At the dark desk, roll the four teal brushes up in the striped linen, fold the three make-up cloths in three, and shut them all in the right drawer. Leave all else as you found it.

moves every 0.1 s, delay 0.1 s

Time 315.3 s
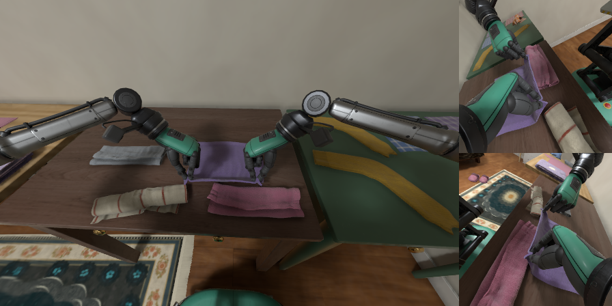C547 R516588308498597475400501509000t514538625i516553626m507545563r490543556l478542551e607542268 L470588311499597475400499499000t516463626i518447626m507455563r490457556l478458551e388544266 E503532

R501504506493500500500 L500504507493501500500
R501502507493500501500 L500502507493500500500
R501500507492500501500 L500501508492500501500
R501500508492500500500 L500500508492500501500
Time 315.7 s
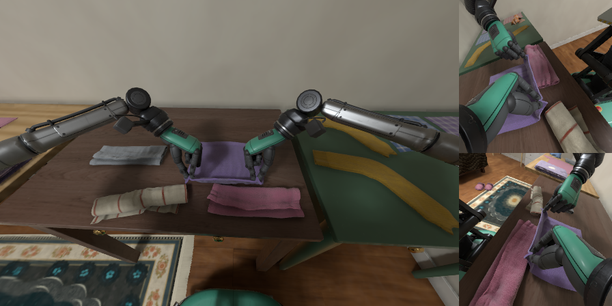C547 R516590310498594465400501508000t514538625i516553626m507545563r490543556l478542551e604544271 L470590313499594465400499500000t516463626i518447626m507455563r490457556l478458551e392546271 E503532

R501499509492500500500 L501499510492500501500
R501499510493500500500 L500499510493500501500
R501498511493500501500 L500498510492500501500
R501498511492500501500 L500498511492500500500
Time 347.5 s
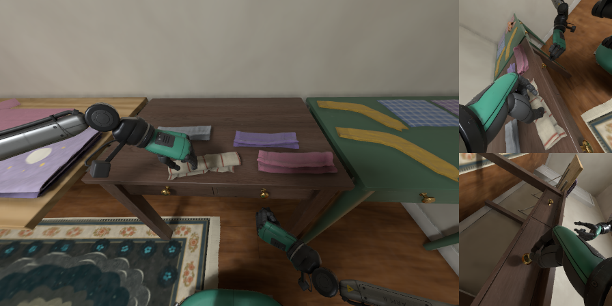C546 R526629304504523597400500504000t515541624i516556626m506544575r490540566l479539560e612570233 L464587319501598522400501501019t515477624i515429626m506457574r490460566l479461559e374540258 E503532

Rt501460499i505537499m500555545
Rt501467497i505523498m501553530
Ri505517497m502536509
Rt500488497i503510497m501517500
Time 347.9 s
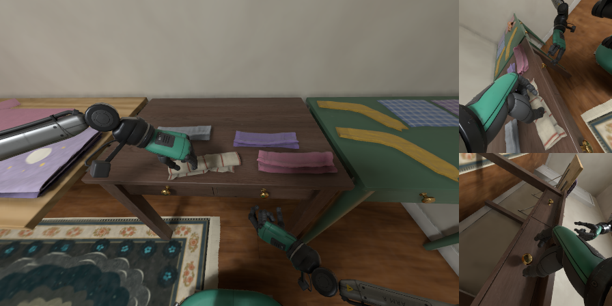C546 R525629304504523597400500504078t515500626i520596627m505589625r490540566l479539560e612571233 L464587319501598522400501501019t515477624i515429626m506457574r490460566l479461559e374540258 E503532

hold
Ri501503499
Rm500502500
R499501503t500510501i500490501m500494500
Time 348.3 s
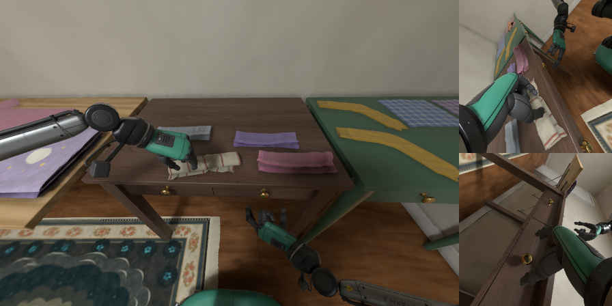C546 R525629304504523597400500504096t515488623i523606624m506605625r490540566l479539560e612571233 L464587319501598522400501501019t515477624i515429626m506457574r490460566l479461559e374540258 E503532

R499501505501500500500t500516502i500484502m500488500
R499501507502500500500t500516501i500486501m500488500
R498501509503500499500t500513500i500488500m500488500
R499502512504500499500t500512500i500490500m500488500
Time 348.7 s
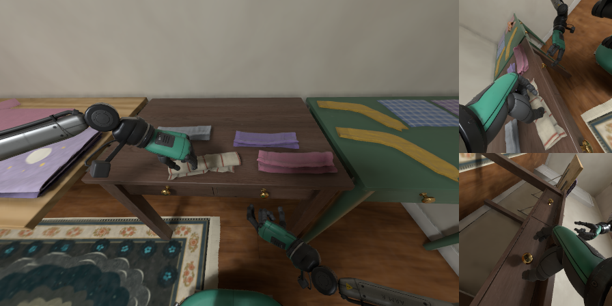C546 R526629305504522597400499504077t515502625i523592626m506595625r490540566l479539560e612571234 L464587319501598522400501501019t515477624i515429626m506457574r490460566l479461559e374540258 E503532

R499502514505501499500t500507500i500491500m500488500
R500502514504501500500t500505500i500496500m500495500
R499501514503500500500i500497500m500495500
R500501515502500499500t500507499i500497499m500497499r500500499l500501499
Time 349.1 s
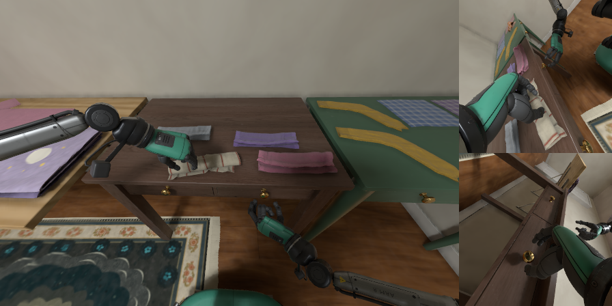C546 R526629310504516599400500505054t515512624i523581626m506582625r490540566l479539560e610573235 L464587319501598522400501501019t515477624i515429626m506457574r490460566l479461559e374540258 E503532

R499501515t499500500i500499500m500498500r500501500l500501500
R500502514t500507499i500496499m500496499r500500499l500500499
R499502513500500500500t500498500i500501500m500499500r500500501l500500501
R499502511
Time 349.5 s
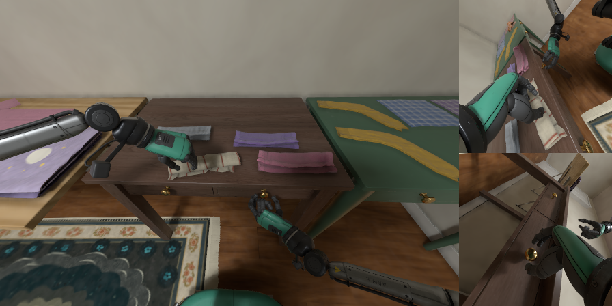C546 R526629315504514599400500504048t515516624i523578625m506579625r490541566l479539559e609574237 L464587319501598522400501501019t515477624i515429626m506457574r490460566l479461559e374540258 E503532

R499501508
R499501505
hold
hold
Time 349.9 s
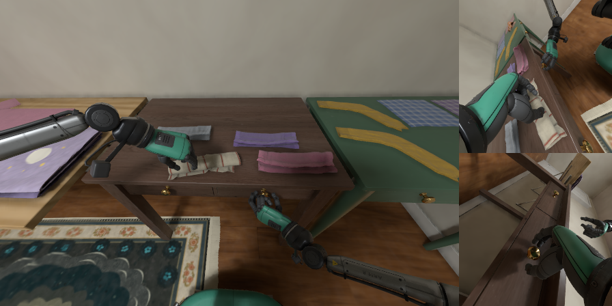C546 R526629318504514599400500504049t515515624i523579625m506579625r490540566l478539560e608574238 L464587319501598522400501501019t515477624i515429626m506457574r490460566l479461559e374540258 E503532

hold
R499501502t500505500i500495500m500496500
hold
R499501503m500496500
Rt500504500i500495500m500496500
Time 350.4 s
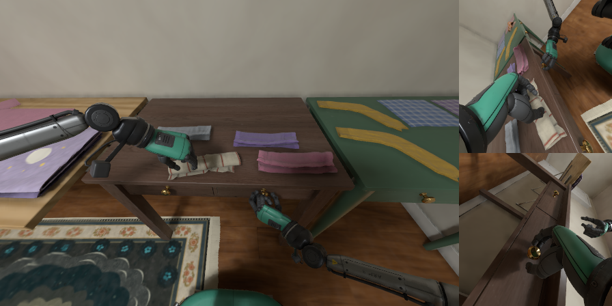C546 R526629319504514599400500504042t515519624i523575625m506575625r490540566l478539560e608574239 L464587319501598522400501501019t515477624i515429626m506457574r490460566l479461559e374540258 E503532

Rm500496500
Rt500503500i500496500m500496500
Rt500503500i500496500m500496500
Rt500503500i500496500m500496500
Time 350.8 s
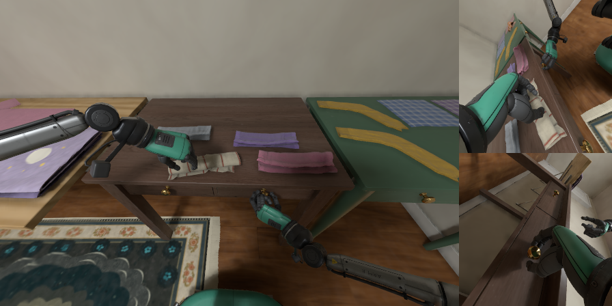C546 R526629319504514599400500504034t515522624i523571625m506571625r490540566l478539560e608574239 L464587319501598522400501501019t515477624i515429626m506457574r490460566l479461559e374540258 E503532

Rt500503500i500501500m500496500
Rt500503500m500501500
Rt500499500i500499500m501500500
Rt501514497i499491498m500492497r500500498l501500498
Rt502529490i498483495m499484494r500500497l501500497
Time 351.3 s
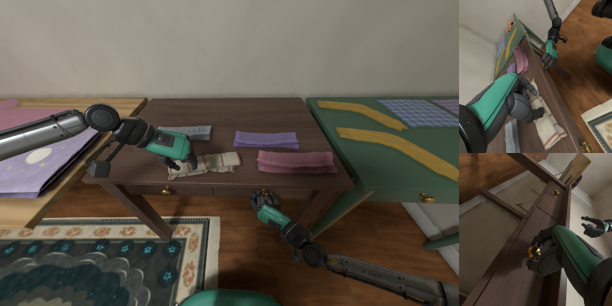C546 R526629319504514599400500504031t515524624i524571625m506570625r490540566l478539560e608574239 L464587319501598522400501501019t515477624i515429626m506457574r490460566l479461559e374540258 E503532

Rt504539483i498478493m499480491
Rt504537484r500500497l501500497
Rt504535484i497477492m500483493r500500497
Ri496476492m500490497l500500498 L498501500
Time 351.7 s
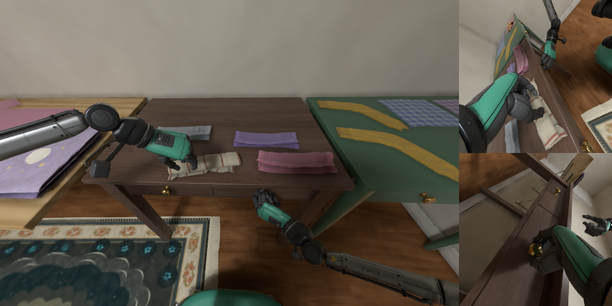C546 R527628321505513599400500505012t515535622i524566625m506557621r490540563l479539556e608574239 L464587319501598522400501501019t515477624i515429626m506457574r490460566l479461559e374540258 E503532

Rt505531486r500500497l500500498
R495503493t506531485l500500498
hold
Ri497477491m500494497r500501497l500501498
hold
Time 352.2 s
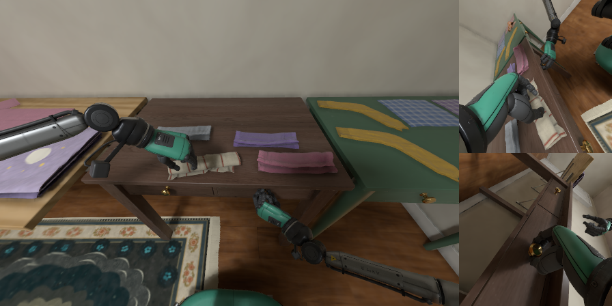C546 R527629321505513599400500505011t514534622i523565625m506556622r490540559l479539554e608574239 L464587319501598522400501501019t515477624i515429626m506457574r490460566l479461559e374540258 E503532

hold
R496503492t506533484m499494498r500501499l500501499
R496502490
R496502489
Rt506532484i498479493m500490494r499501499l500501499
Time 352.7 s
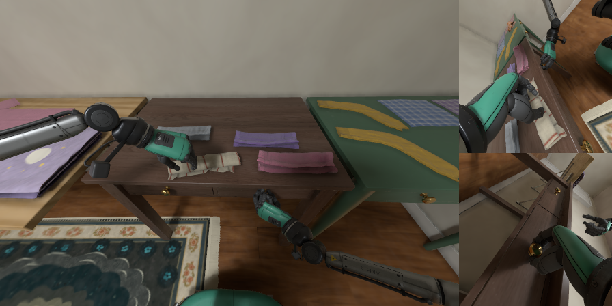C546 R527629321505513599400500505011t514534622i523565625m505556622r490541557l478541552e608574239 L464587319501598522400501501019t515477624i515429626m506457574r490460566l479461559e374540257 E503532

R496501489
hold
R495502489
hold
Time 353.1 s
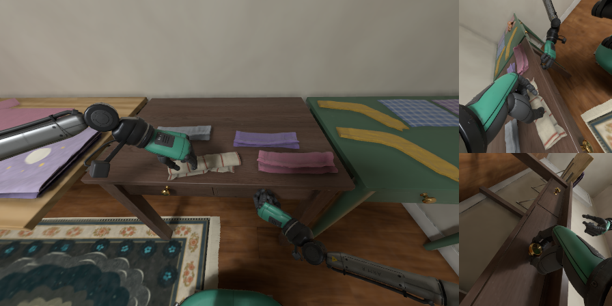C546 R527628320505513599400500505011t515535622i525566625m505555622r490542556l478542551e608574238 L464587319501598522400501501019t515477624i515429626m506457574r490460566l479461559e374540257 E503532

hold
R496502488
hold
R496502487
R496501487
hold
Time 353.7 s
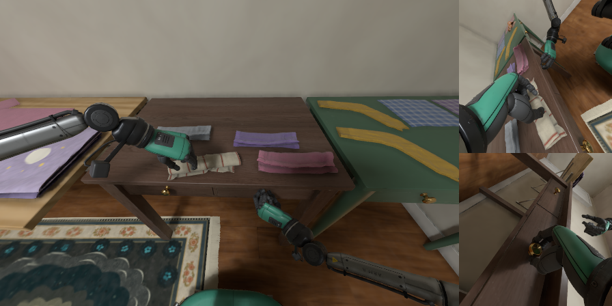C546 R527628320505513599400500505011t515535622i525566625m505556622r490542556l478542551e608574238 L464587319501598522400501501019t515477624i515429626m506457574r490460566l479461559e374540257 E503532

hold
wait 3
R496501488
R496501486
R496501484
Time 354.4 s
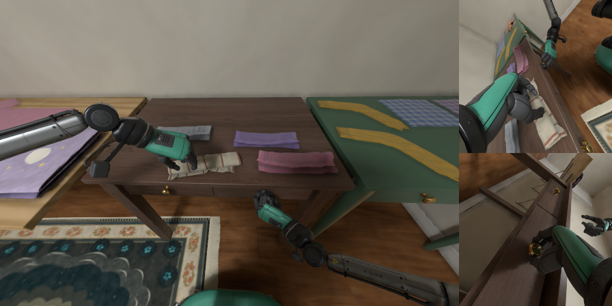C546 R527628319505514599400500505011t515535622i525566625m505556622r490542556l478542551e609574238 L464587319501598522400501501019t515477624i515429626m506457574r490460566l479461559e374540257 E503532

R496501483
R496501482
R496502481
R496502481
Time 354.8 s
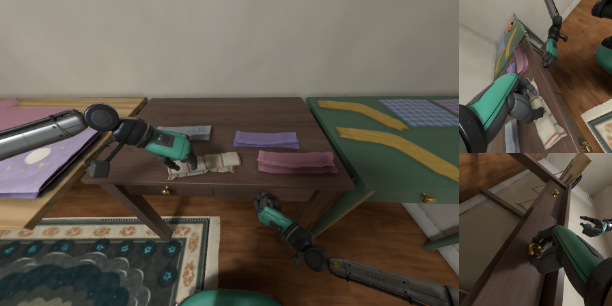C546 R527628317505514599400500505011t515535622i525566625m505555622r490542556l478542551e609573237 L464587319501598522400501501019t515477624i515429626m506457574r490460566l479461559e374540257 E503532

R496502481
R496501481
R496501482
R496502482
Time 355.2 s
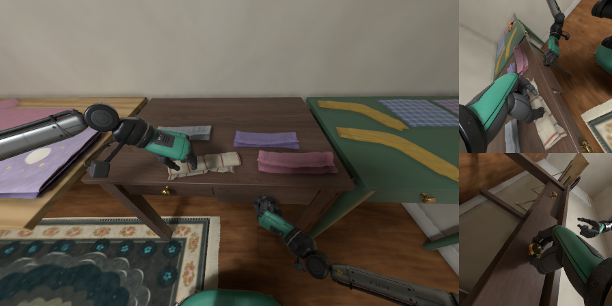C546 R527628313505514599400500505011t515535622i525566625m505555622r490542556l478542551e610573235 L464587319501598522400501501019t515477624i515429626m506457574r490460566l479461559e374540257 E503532

R496502482
R496502481
R496501481
R496502481
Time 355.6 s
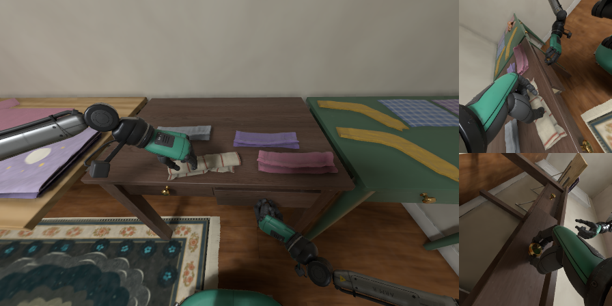C546 R527628310505513599400500505011t515535622i525566625m505555622r490542556l478542551e610573234 L464587319501598522400501501019t515477624i515429626m506457574r490460566l479461559e374540257 E503532

R496502481
R496502482
R496502483
R496502485
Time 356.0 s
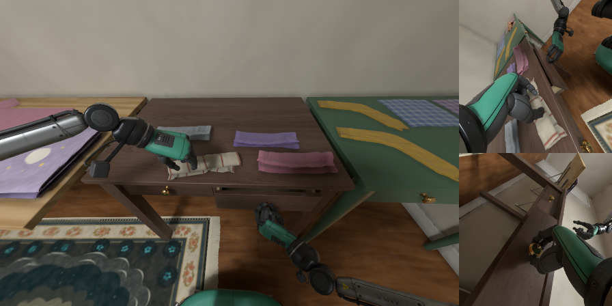C546 R527628307505513599400500505011t515535622i525566625m505555622r490542556l478542551e611572233 L464587319501598522400501501019t515477624i515429626m506457574r490460566l479461559e374540257 E503532

R496502486
hold
hold
hold
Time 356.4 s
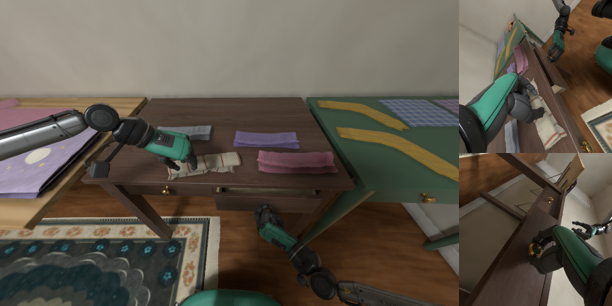C546 R527628305505513599400500505011t515535622i525566625m505555622r490542556l478542551e611572232 L464587319501598522400501501019t515477624i515429626m506457574r490460566l479461559e374540257 E503532

Re508488496
Re508486502
Re508484507
R497501491e507483509
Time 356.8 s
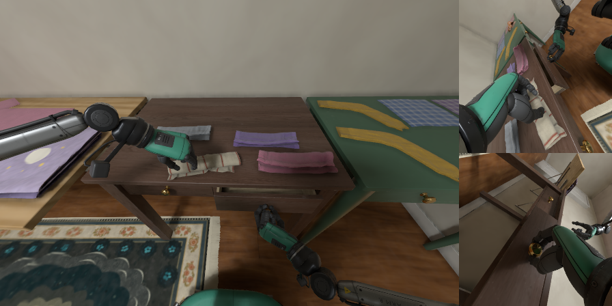C546 R527628305505513599400500505011t515535622i525566625m505555622r490542556l478542551e611571234 L464587319501598522400501501019t515477624i515429626m506457574r490460566l479461559e374540257 E503532

Re507483509
Re506483509
Re505484510
R497501491500500500500e504484510
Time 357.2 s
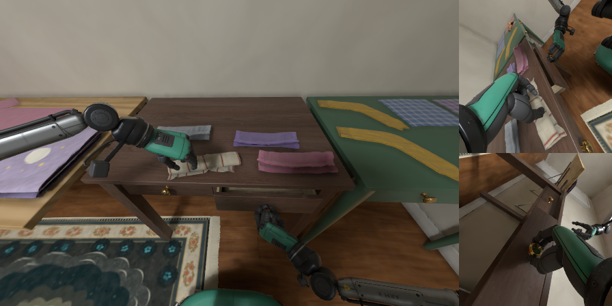C546 R526628305505514599400500505011t515535622i525566625m505555622r490542556l478542551e611568241 L464587319501598522400501501019t515477624i515429626m506457574r490460566l479461559e374540257 E503532

Re503485511
Re503485509
R497501489
R497501486
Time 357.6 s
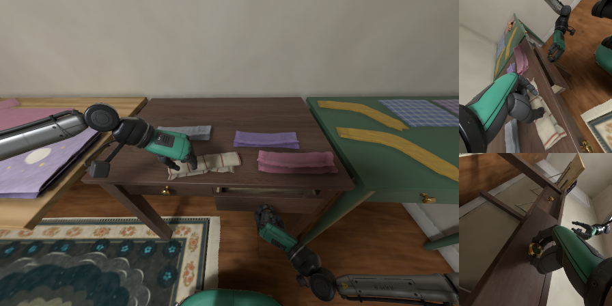C546 R526628305505513599400500505011t515535622i525566625m505555622r490542556l478542551e610564249 L464587319501598522400501501019t515477624i515429626m506457574r490460566l479461559e374540257 E503532

R497501481
R496501477
R496501475
R496500475
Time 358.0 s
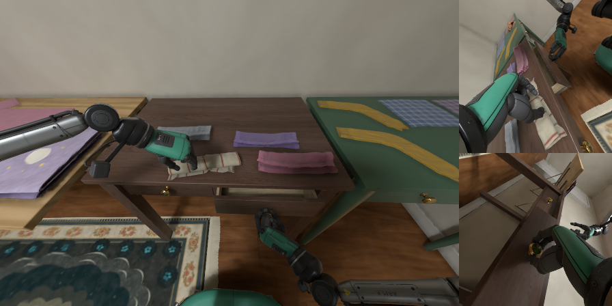C546 R526628301506513599400500506011t515535622i525566625m505555622r490542556l478542551e610564249 L464587319501598522400501501019t515477624i515429626m506457574r490460566l479461559e374540257 E503532

R496501475
R496501475
R497501475e509494487
R496501474e508494488
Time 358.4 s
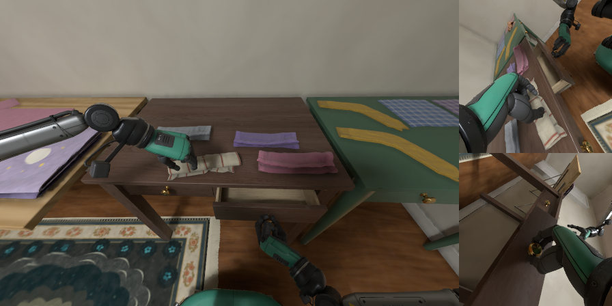C546 R526628295506513599400500506011t515535622i525566625m505555622r490542556l478542551e610565247 L464587319501598522400501501019t515477624i515429626m506457574r490460566l479461559e374540257 E503532

R496501475
R496501475
R496501474
R496500474
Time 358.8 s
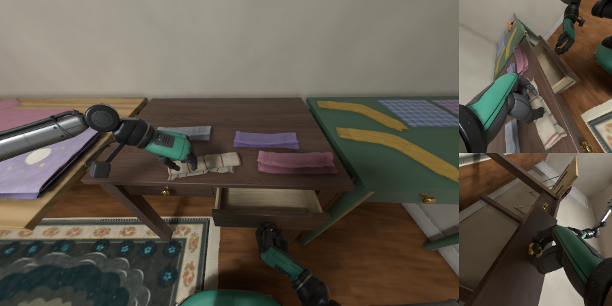C546 R526628290506513599400500506011t515535622i525566625m505555622r490542556l478542551e610566246 L464587319501598522400501501019t515477624i515429626m506457574r490460566l479461559e374540257 E503532

R496500474
R496501475
R497501476
R497501478
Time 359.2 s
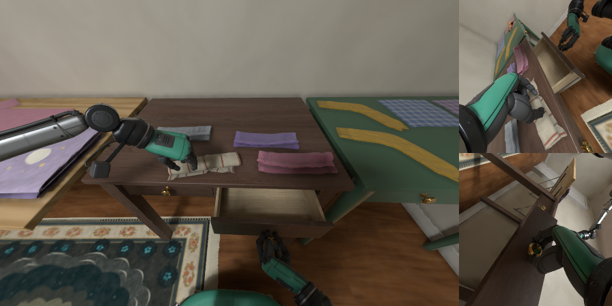C546 R526628284506513599400500506011t515535622i525566625m505555622r490542556l478542551e611567244 L464587319501598522400501501019t515477624i515429626m506457574r490460566l479461559e374540257 E503532

R497501481
R497501484499498499500
hold
R497501489499499500500
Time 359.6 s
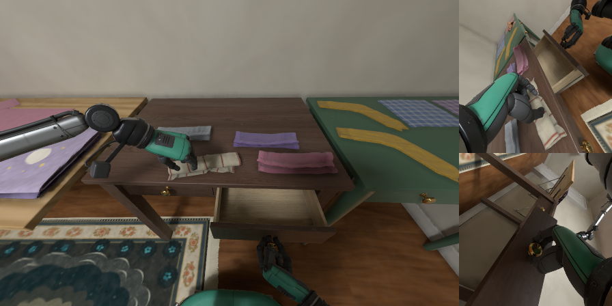C546 R526628280505513599400500505011t515535622i525566625m505555622r490542556l478542551e611567243 L464587319501598522400501501019t515477624i515429626m506457574r490460566l479461559e374540257 E503532

hold
hold
B498500500
B489500500
B474500500
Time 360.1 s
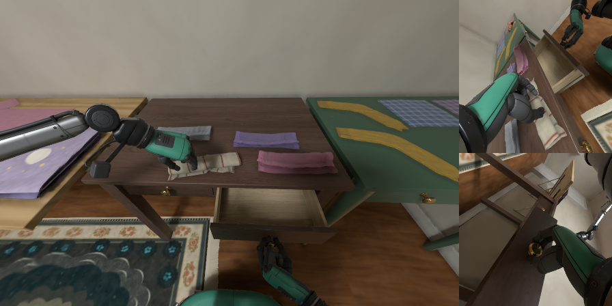C546 R526628280505514599400500505011t515535622i525566625m505555622r490542556l478542551e611567242 L464587319501598522400501501019t515477624i515429626m506457574r490460566l479461559e374540257 E503532

B459500500
B451500500
B454500500
B466500500
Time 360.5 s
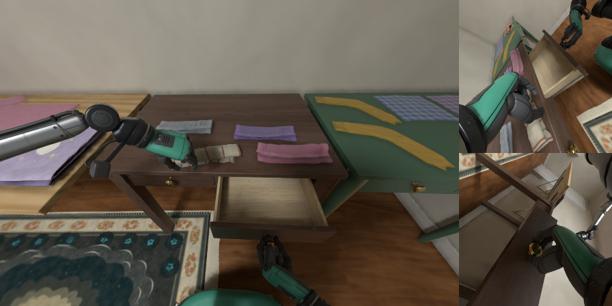C546 R526628280505514599400500506011t515535622i525566625m505555622r490542556l478542551e611567242 L464587319501598521400501501019t515477624i515429626m506457574r490460566l479461559e374540257 E503532

B485500500
hold
hold
hold
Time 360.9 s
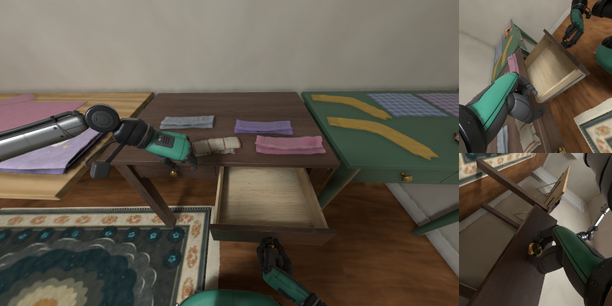C546 R525628280505514599400500505011t515535622i525566625m505555621r490542556l478542551e611567243 L464587319501598522400501501019t515477624i515429626m506457574r490460566l479461559e374541258 E503532

hold
hold
hold
hold
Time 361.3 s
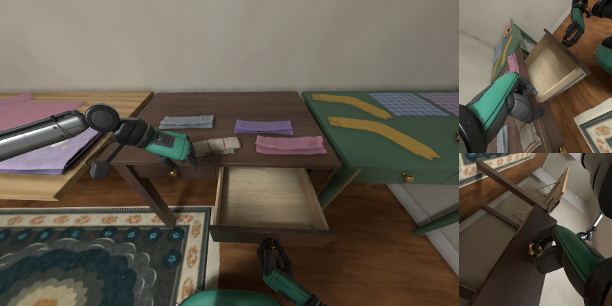C546 R525628279504514599400500504010t515535622i525566625m505555621r490542556l478542551e611567243 L464587319501598522400501501019t515477624i515429626m506457574r490460566l479461559e374540258 E503532

R498501501t502517493i498489497m500496498 L498501501500500500500
Rt501500500i500499500m500499500
Rt500499500i500501500m500501500
Rt500499500i500502500m500502500
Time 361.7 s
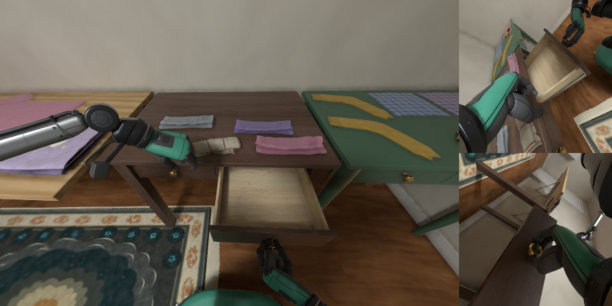C546 R525628279504514599400500504011t515534623i526566625m505555622r490542556l478542551e611567243 L464587319501598522400501501019t515477624i515429626m506457574r490460566l479461559e374540258 E503532

R499501500500500500500t500499499i500503500m500502499
Rt500498500m500503500
Rt500490501i499509501m500513502r500500503l500499503
Rt500483501i498515500m501523502r500499504
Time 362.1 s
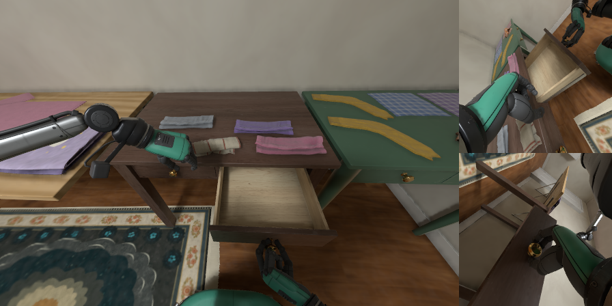C546 R525628279504514599400499504017t515531622i526569625m505558622r490542556l478542551e611567242 L464587319501598522400501501019t515477624i515429626m506457574r490460566l479461559e374540258 E503532

Rt500482501i498515500m501524502r500498508l501498506
Rt500488501i499507500m501514502l501499503
Ri499500500m500507502
Ri500498500r500500502l500500502
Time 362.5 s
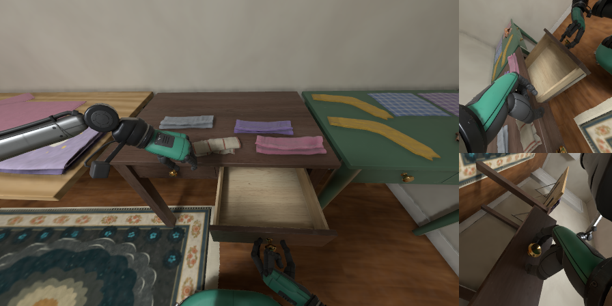C546 R525628279504514599400500504055t515513624i524584625m506581624r490540563l478540556e611567243 L464587319501598522400501501019t515477624i515429626m506457574r490460566l479461559e374540258 E503532

Rm500504501r500500502
hold
Rl500500501
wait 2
Lt500501500i500498500m500500501
Rl501499501 Lt500508502i501490502m500499512r500501505l500501501
Lt500521502i502479502m499490532r499499525l501503513
